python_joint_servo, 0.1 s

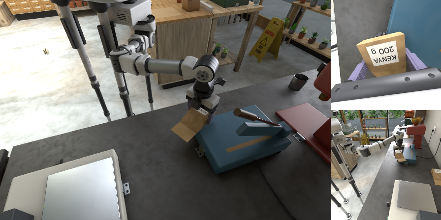R joints 78 99 -80 77 -79 100 -70, 704 -358 1017, 2 7 -100, 95 -32 0, 83. Torso joints 624. Camera 789 -822 1531, -32 61 -73, 90 44 -2
arm.servo_j([1.367, 1.726, -1.403, 1.347, -1.383, 1.743, -1.228])
arm.gripper.move(0.083)
torso.move(0.624)

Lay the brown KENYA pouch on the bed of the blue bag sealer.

arm.servo_j([1.297, 1.719, -1.405, 1.290, -1.401, 1.760, -1.558])
arm.gripper.move(0.081)
